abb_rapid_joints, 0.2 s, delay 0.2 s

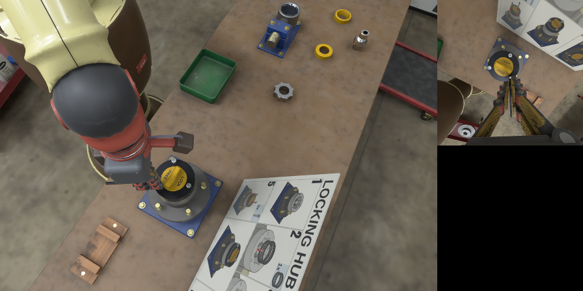R joints 41 12 31 90 -1 46 115, 454 -376 189, 0 -1 -100, 42 -91 1, 4. Torso joints 259. Camera 629 -487 726, -13 38 -91, 94 35 1
MoveAbsJ [41.4,12.3,31.3,89.9,-0.8,45.9,114.6], vmax, fine, tool0;
g_MoveTo 4.0;
Set_torso [259.4];

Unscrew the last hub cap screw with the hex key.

MoveAbsJ [41.2,12.1,31.5,90.1,-0.5,45.9,150.8], vmax, fine, tool0;
g_MoveTo 0.0;
